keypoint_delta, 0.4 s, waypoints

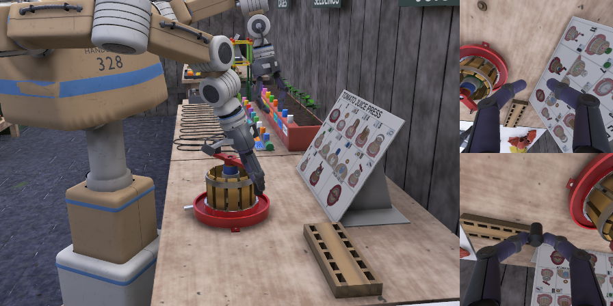R 54 373 923, 33 94 9, -28 0 96, 18, tips 0 -18 145, 0 16 146. L 124 279 1285, 17 98 -11, 86 -10 50, 30, tips 0 23 146, 0 -23 146. Base. Camera 533, -1 31 95, 100 2 0

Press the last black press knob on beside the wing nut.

R488413581487501549478500512t500512495i500482492 L500500500496500498504500502t500500500i500501499 B500500500
